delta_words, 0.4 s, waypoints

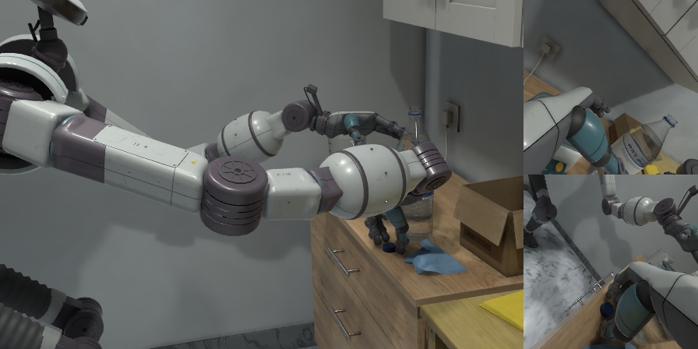R 263 674 1495, 10 99 12, -51 -5 86, 46, tips 22 23 153, 34 89 155, 9 89 155. L 280 483 1680, 43 30 -85, -89 0 -45, 119, tips 21 12 152, 30 -128 154, 6 -128 155. Camera 699, -2 31 95, 100 6 0

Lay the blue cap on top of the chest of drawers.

R left 14 up 54 near 5 tipaway 1 tipright 3 close 4t500504500i500500500m500500500 L right 0 close 1t500500500i500500501m500500500
